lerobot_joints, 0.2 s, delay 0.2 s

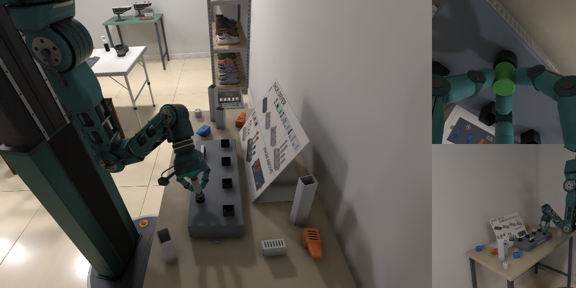R joints -7 -4 135 -37 -106 -125, 369 -22 116, 11 5 -99, -45 89 0, 19, tips 0 -19 152, 16 9 152, -13 8 152. Torso joints 668. Base. Camera 553 -496 689, -19 76 -62, 98 20 -6
{"j1.pos": -7.0, "j2.pos": -3.8, "j3.pos": 134.9, "j4.pos": -36.6, "j5.pos": -105.5, "j6.pos": -125.3, "grip.pos": 13, "thumb_x.pos": 0.0, "thumb_y.pos": -19.0, "thumb_z.pos": 151.7, "index_x.pos": 16.0, "index_y.pos": 9.2, "index_z.pos": 152.0, "middle_x.pos": -13.3, "middle_y.pos": 7.7, "middle_z.pos": 152.0, "t1.pos": 667.8, "forward.pos": 0.0, "left.pos": 0.0, "turn_left.pos": 0.0}

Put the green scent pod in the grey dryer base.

{"j1.pos": -8.8, "j2.pos": -4.5, "j3.pos": 133.0, "j4.pos": -38.3, "j5.pos": -103.6, "j6.pos": -123.2, "grip.pos": 3, "thumb_x.pos": 0.0, "thumb_y.pos": -9.4, "thumb_z.pos": 147.5, "index_x.pos": 4.0, "index_y.pos": -0.8, "index_z.pos": 145.0, "middle_x.pos": -2.2, "middle_y.pos": -0.3, "middle_z.pos": 146.0, "t1.pos": 667.9, "forward.pos": -0.2, "left.pos": 0.0, "turn_left.pos": 0.0}
